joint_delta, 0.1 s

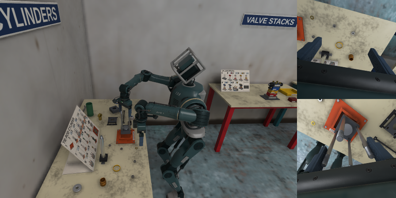R joints 105 1 -101 63 -71 88 14, 516 38 234, -1 0 -100, 72 -70 -1, 91. L joints -25 120 31 102 117 -87 26, 415 381 293, 0 0 -100, 0 100 0, 110. Torso joints 393. Base. Camera 474 1135 967, -11 -87 -48, -99 9 5

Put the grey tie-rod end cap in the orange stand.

R486483494486492491505492 L502497499505498501503500 T502 B500500500
